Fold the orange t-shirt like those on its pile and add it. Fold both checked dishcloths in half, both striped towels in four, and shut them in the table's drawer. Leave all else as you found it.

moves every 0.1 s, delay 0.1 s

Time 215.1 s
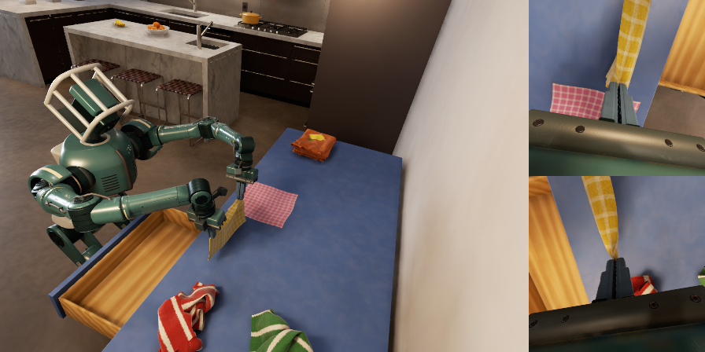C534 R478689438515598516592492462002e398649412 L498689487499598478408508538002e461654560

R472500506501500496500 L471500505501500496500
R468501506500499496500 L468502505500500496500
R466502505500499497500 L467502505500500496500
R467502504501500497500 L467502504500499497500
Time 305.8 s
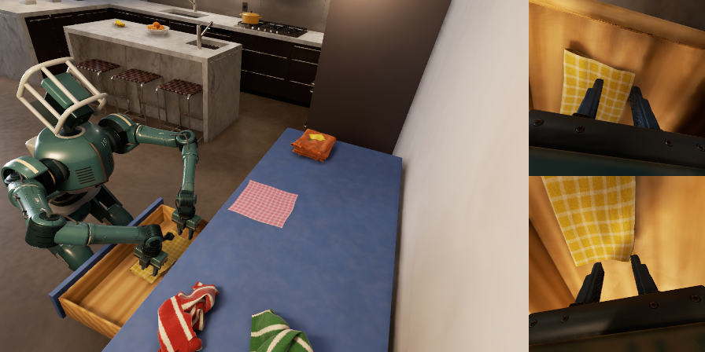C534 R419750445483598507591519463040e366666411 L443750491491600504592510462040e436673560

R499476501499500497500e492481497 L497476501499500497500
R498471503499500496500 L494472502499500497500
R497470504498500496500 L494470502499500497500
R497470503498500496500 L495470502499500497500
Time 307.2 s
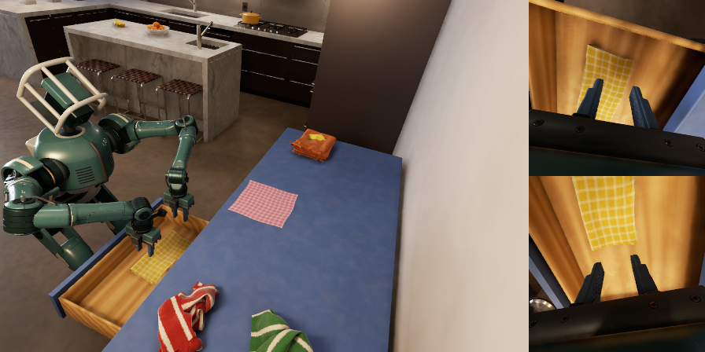C534 R417727447493600503592507462040e358652408 L439727493500600500592500462040e435659567

hold
R507486500499500498496 L505485501500500500496
R515471500499500497490 L511471504500500500491
R523465502499500496500 L520465507
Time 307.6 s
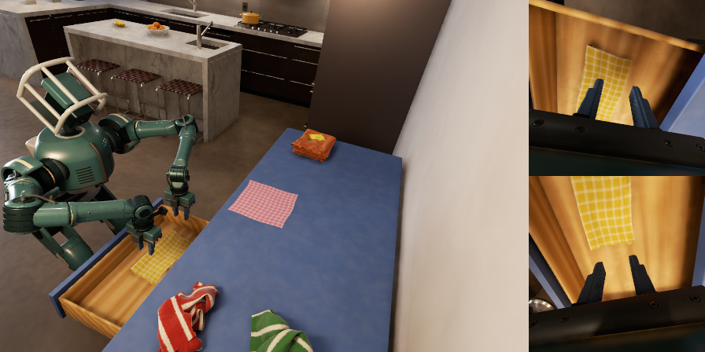C534 R419722447495600502592505462032e358651408 L441722493500600500592500462035e435658567

R531469505498500496500e513486518 L527469510
R539475508 L536475512
R542482512 L541482514
R540491513 L540490513
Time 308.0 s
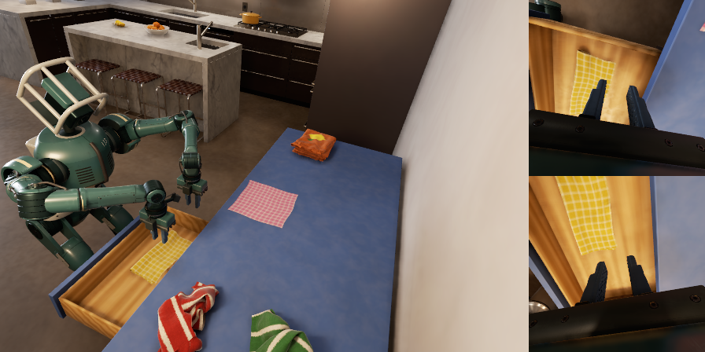C534 R434710449499600500592501462030e364646416 L454710498500600500592500462031e434654570

R533496512500500499500 L533496511
R519498507 L519499506
R506499502
L500500500
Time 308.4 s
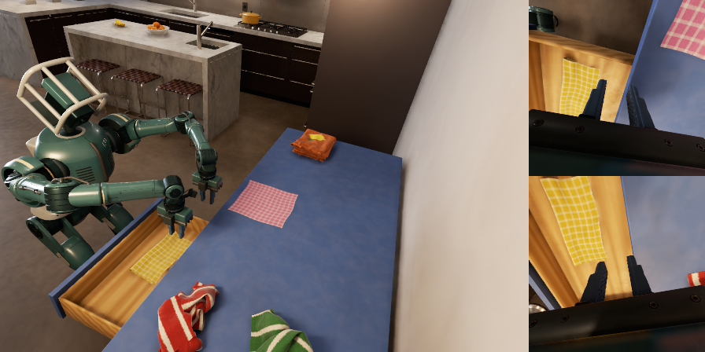C534 R446708453500600500592500462030e375648426 L466708501500600500592500462031e434655569

hold
hold
B501502500
B502506500
B503511500
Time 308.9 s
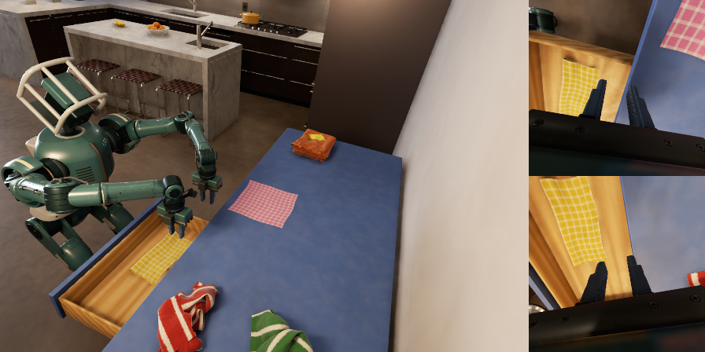C534 R446708453500600500593500462030e375648426 L466708501500600500592500462031e435655570

B504515500
B505518500
B506522500
B507525500
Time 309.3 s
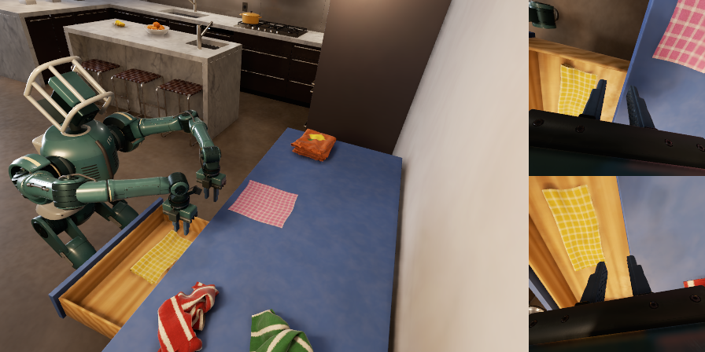C534 R450708458500600500593500462030e379648431 L470708506500600500592500462031e438655575

B508528500
B508531499
B509533499
B509535500
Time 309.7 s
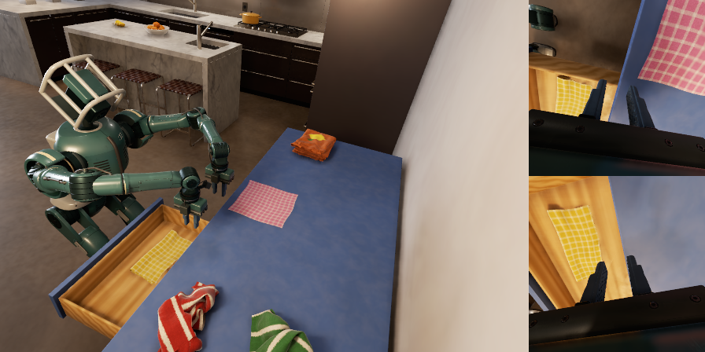C534 R457708468500600500592500462030e386648441 L478708516500600500592500462031e446655585

B510536500
B510537500
B510537500
B510537500
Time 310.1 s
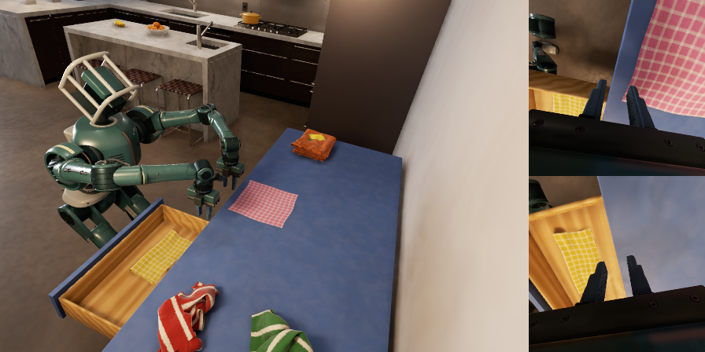C534 R467708481500600500592500462030e397648454 L488708529500600500592500462031e456655598

R500500500 B510537500
B510536500
B509534499
B509532499
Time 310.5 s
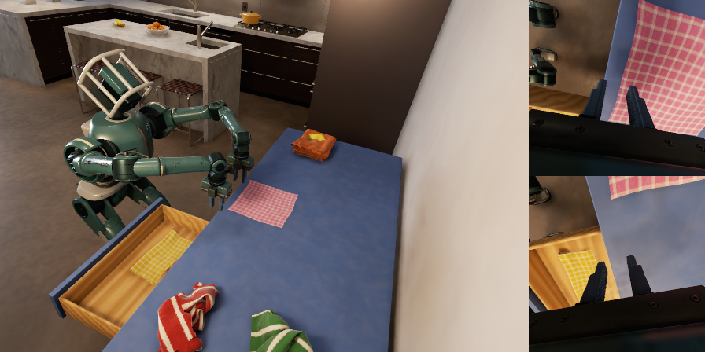C534 R478708495500600500592500462030e407648468 L498708543500600500592500462031e467655611

B508529500
B507526500
B506523500
B505520500
